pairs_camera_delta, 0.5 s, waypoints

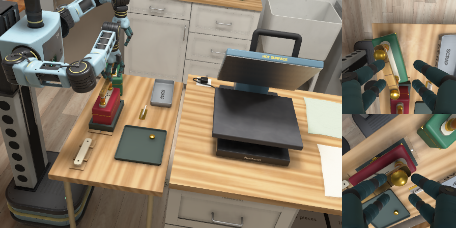R -268 -177 1620, -9 78 61, 62 -44 65, 37, tips 19 -26 131, 19 27 131, -19 24 131, -19 -24 131. L -253 -368 1794, -9 79 61, 99 15 -5, 44, tips 19 30 131, 19 -30 131, -19 -30 131, -19 30 131. Base. Camera 1090, 9 -78 -61

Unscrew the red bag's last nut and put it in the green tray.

R: position x=-17 y=-2 z=-10 rotation rx=-5.4 ry=+47.7 rz=+37.2 grip=-1 thumb thumb_x=+0 thumb_y=+0 thumb_z=+0 index index_x=+0 index_y=+0 index_z=+0 middle middle_x=+0 middle_y=+3 middle_z=+0 ring ring_x=+0 ring_y=-2 ring_z=+0 | L: position x=+0 y=+0 z=+0 grip=+1 thumb thumb_x=+0 thumb_y=+0 thumb_z=+0 index index_x=+0 index_y=+0 index_z=+0 middle middle_x=+0 middle_y=+0 middle_z=+0 ring ring_x=+0 ring_y=+1 ring_z=+0 | base forward=+0 left=+0 turn_left=+0.0
